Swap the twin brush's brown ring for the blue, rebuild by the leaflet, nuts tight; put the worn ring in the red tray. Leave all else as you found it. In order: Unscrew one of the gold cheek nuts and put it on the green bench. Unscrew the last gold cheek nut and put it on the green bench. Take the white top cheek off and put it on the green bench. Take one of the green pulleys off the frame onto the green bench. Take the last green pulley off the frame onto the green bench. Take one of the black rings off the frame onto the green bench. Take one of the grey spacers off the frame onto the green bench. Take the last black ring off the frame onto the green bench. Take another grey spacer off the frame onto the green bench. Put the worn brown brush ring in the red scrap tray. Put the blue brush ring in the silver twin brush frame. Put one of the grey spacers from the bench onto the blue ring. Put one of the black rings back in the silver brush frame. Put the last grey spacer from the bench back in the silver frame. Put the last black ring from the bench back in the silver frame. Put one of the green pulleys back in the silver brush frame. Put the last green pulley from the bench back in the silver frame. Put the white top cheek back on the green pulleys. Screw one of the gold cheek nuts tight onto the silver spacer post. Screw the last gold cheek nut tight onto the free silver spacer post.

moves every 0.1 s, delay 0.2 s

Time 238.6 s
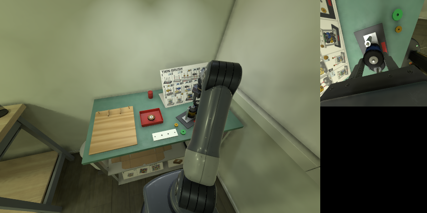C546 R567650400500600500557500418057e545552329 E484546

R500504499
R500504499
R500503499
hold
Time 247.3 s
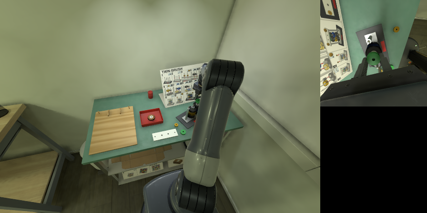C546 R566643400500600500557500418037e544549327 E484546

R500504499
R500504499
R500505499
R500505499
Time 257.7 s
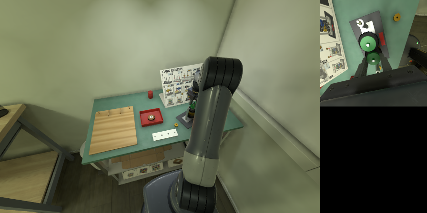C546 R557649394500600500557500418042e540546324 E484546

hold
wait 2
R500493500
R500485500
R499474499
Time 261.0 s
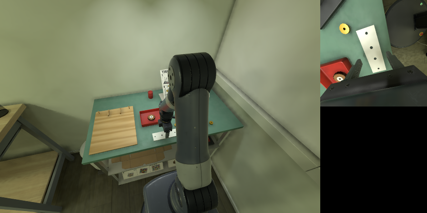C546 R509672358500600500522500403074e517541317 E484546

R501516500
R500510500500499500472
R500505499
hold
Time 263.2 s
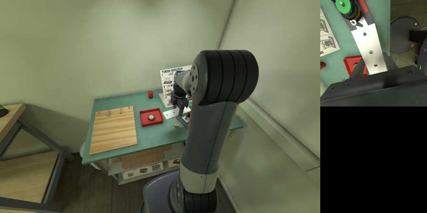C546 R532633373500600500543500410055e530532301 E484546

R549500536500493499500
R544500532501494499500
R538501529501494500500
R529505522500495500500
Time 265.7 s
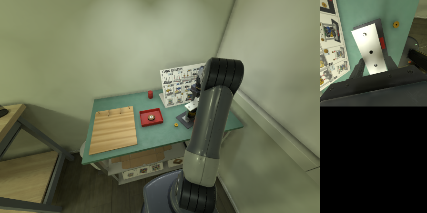C546 R562645397500600500558500418055e542548325 E484546

hold
R500500499501500500515
hold
R500500499500500500500
hold
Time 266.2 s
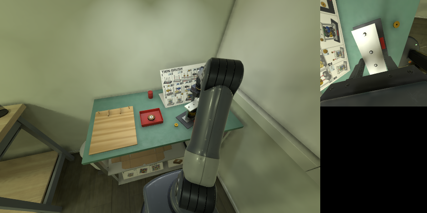C546 R562646397500600500558500418062e542547325 E484546

hold
hold
R500494499
R500487499
R503477498
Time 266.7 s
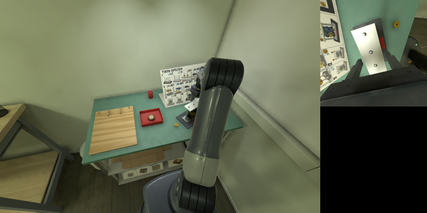C546 R562646397500600500558500418070e542547325 E484546

R508472495500500500474
R520479489
R532488484
R543495478
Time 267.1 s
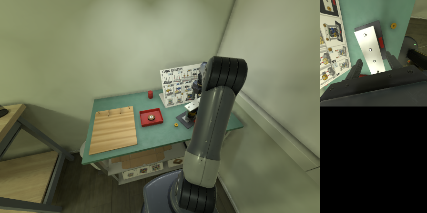C546 R565636396500600500558500418065e543544320 E484546

R549499475
R545507476500501500500
R538515480
R526528486
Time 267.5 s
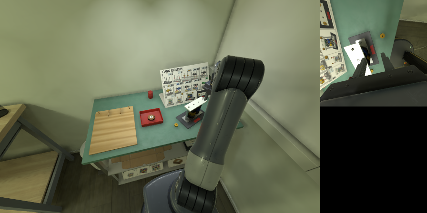C546 R584635386500600500557500418044e551543316 E484546

R514539492
R505540496
R501535499
R500527499
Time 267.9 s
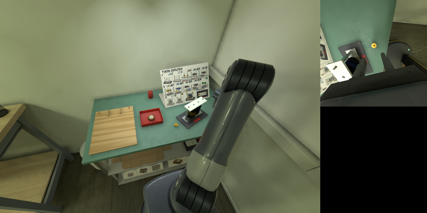C546 R595647380500600500557500418044e558547319 E484546

R499520500
R499515499
R499513499
R500516499
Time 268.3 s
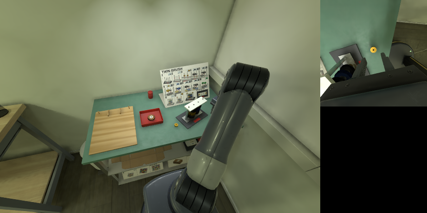C546 R594660381500600500557500418044e559551323 E484546

R500520499
R500517500
R500511500
R500504500
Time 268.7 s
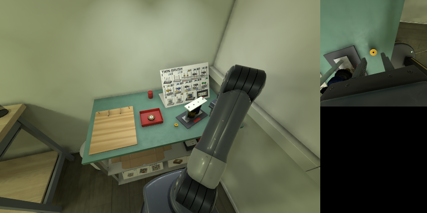C546 R594668381500600500557500418044e561555326 E484546

hold
hold
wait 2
R499505499
R499511499
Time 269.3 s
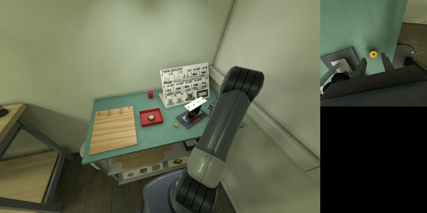C546 R594670381500600500557500418044e561555327 E484546

R499518499
R500520499
R500516499
R500510500500501500472
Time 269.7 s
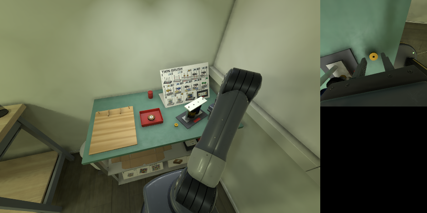C546 R594677381500600500557500418044e563559330 E484546

hold
hold
R500499499
hold
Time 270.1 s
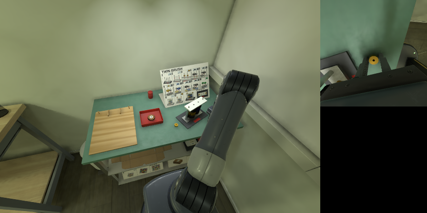C546 R594680381500600500556500417026e563561331 E484546

hold
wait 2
R499493499
R499485500
R500472500
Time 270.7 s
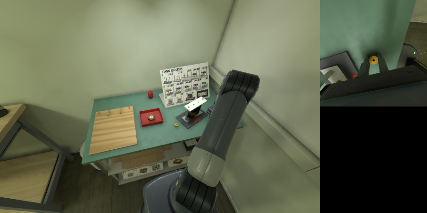C546 R594679381500600500556500417025e563560330 E484546

R500463499
R500461499
R500466499500499500500
R500474499500496500500
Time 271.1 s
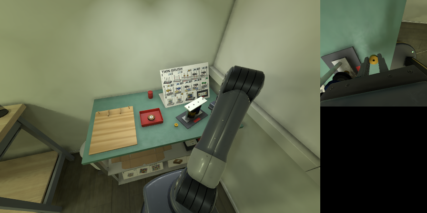C546 R594665381500600500556500417025e560553325 E484546

R500482499500491500500
R500482500500477500500
R500478500500463501500
R499474500500453501500
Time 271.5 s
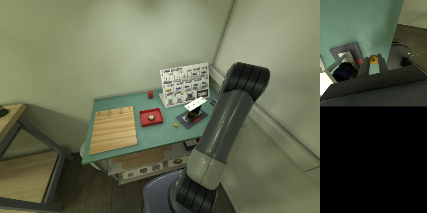C546 R594654381500600500576500435025e558549321 E484546

R500471500500448500500
R499471500500447500500
R499473500500449500500
R498479503500455500500
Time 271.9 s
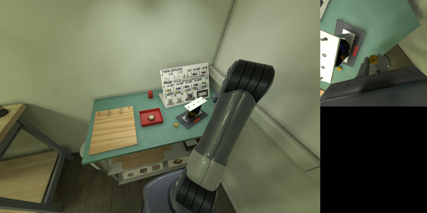C546 R593643381500600500600500497025e555545317 E484546

R496484505500461500500
R494489507500464500500
R493492509500464500500
R490495514500458500500
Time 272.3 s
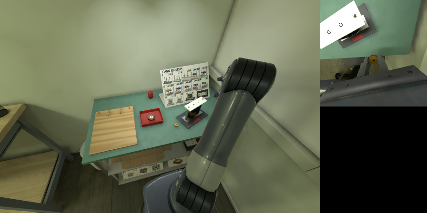C546 R592636383500600500582500557025e553544316 E484546

R487497519501450500500
R484499522501446501500
R483499523500445500500
R483500524500446500500
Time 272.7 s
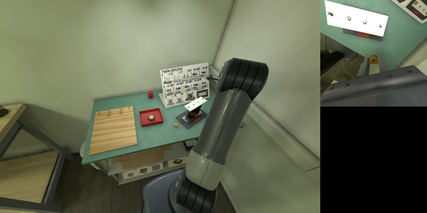C546 R587634391500600500524500597025e552546320 E484546

R483499524501447500500
R485500521501451500500
R487499517500457500500
R492499512500466501500
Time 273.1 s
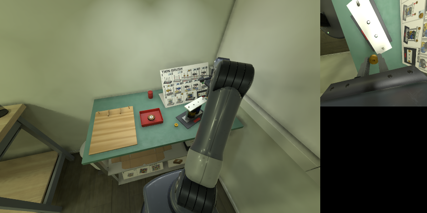C546 R580634402500600500448500585025e550551327 E484546

R495501508501475501500
R496504505501485500500
R496507504500493500500
R497508502500497500500
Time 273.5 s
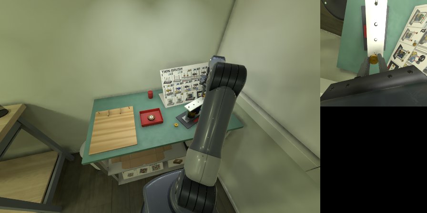C546 R577635406500600500419500558025e549553330 E484546

R499508500
R500504499
hold
R500499499
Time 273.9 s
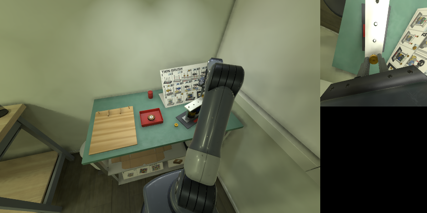C546 R576639407500600500417500556025e549555331 E484546

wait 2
R499500499
R499501498
R499502497
R499503497
R499503498
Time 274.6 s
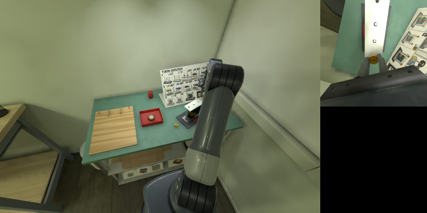C546 R576639407500600500417500556025e549554331 E484546

R500503499
R500505499
R500507499
R500508499
R500500500500500500500
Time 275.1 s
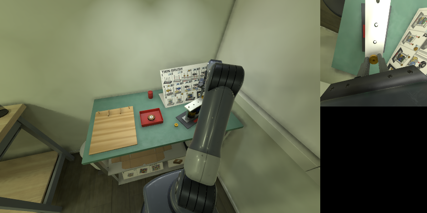C546 R577639406500600501417499556025e550553330 E484546

hold
hold
hold
hold
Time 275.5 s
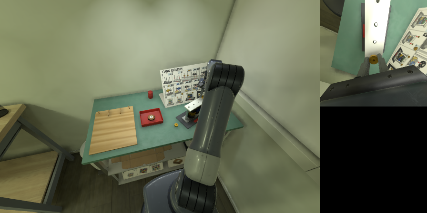C546 R576640407500600501417499556025e549554331 E484546

hold
R499499498499500500500
R499500498
R500501498
R500502498
hold
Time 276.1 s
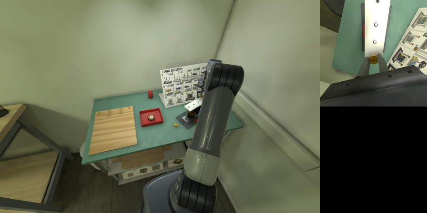C546 R576640407500600501417500556025e549554331 E484546

hold
R499502499
hold
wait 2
R500500499
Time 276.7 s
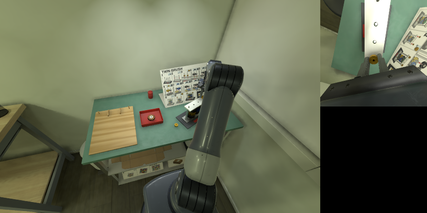C546 R576641407500600500417500556025e549555331 E484546

R500501499
R500502499
R500502499
R500502499
R499502499
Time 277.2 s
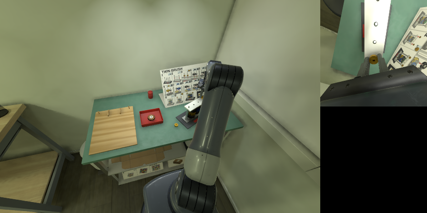C546 R576642407500600500417500556025e549555332 E484546

hold
R500503499
hold
hold
hold
R500502499
hold
R500499499
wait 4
R500499500500512500500
R499499500500527500500
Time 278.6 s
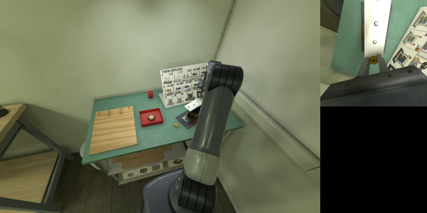C546 R576642407500600500417500556025e549555332 E484546

R499500500500542500500
R499500501500552500500
R499500501500557500500
R499500501500557499500
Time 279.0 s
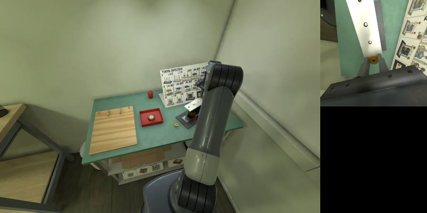C546 R576642407500600500453500588025e549555332 E484546

R499500502500559499500
R499500502500559500500
R500500502500559500500
R500500503500558500500
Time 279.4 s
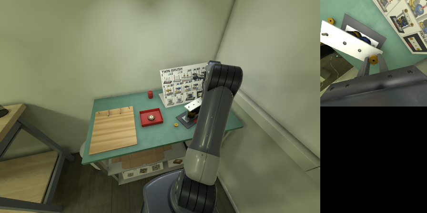C546 R577641406501600500538500593025e550555332 E484546

R501500503500558500500
R501500503501558500500
R501500503501559499500
R502500503501559499500
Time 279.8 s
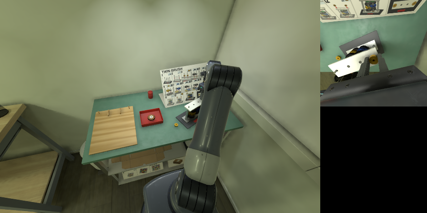C546 R577641407500600499595500530025e551555332 E484546

R502500502501558499500
R502500502501557499500
R502500502501557499500
R503500501501559499500
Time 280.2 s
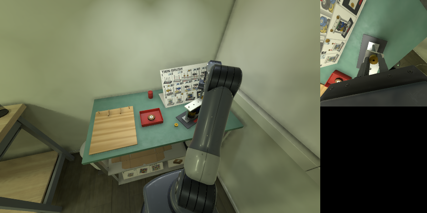C546 R577641407499600499584500445025e551555332 E484546

R503500501500559498500
R503500500500559498500
R502500500500559499500
R502500500500558499500
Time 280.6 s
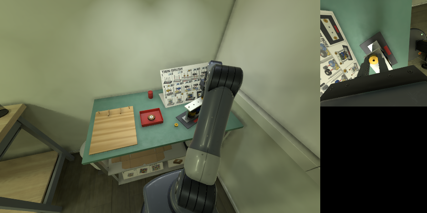C546 R578641407499600499510499401025e551555332 E484546

R502500499500558499500
R501500499500559499500
R501500499500558499500
R501500499500556499500
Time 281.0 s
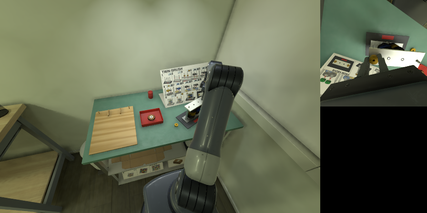C546 R577642407499600500429499429025e550556332 E484546

R501500499500539499500
R501500499500519499500
R501500499499511499500
R501500499499510499500
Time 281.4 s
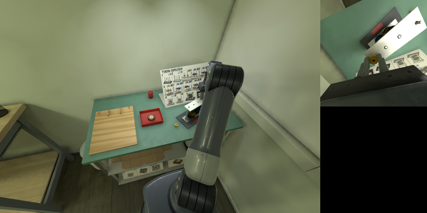C546 R576642407499600501401499490025e550555332 E484546

R501500499500509499500
R501500499500509499500
hold
hold
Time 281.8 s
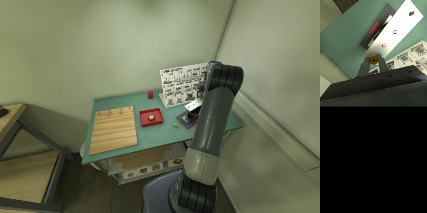C546 R576642407500600500400500504025e549555332 E484546

hold
R501500499500500499514
R501500499500500500509
hold
